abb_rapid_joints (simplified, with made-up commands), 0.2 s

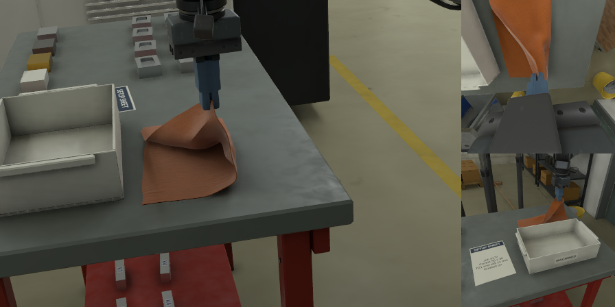R joints 10 91 86 73 -90 -92 46, 774 -467 987, 0 -2 -100, -77 64 -2, 2. Torso joints 302. Camera 1514 144 1345, -71 -56 -42, -58 81 -8
MoveAbsJ [10.4,90.8,86.5,73.4,-89.8,-92.2,46.1], v10, fine, tool0;
g_MoveTo 2.0;
Set_torso [301.6];

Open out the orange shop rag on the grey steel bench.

MoveAbsJ [5.6,90.3,85.7,83.2,-90.3,-91.3,50.6], v200, fine, tool0;
g_MoveTo 1.0;
Set_torso [304.1];
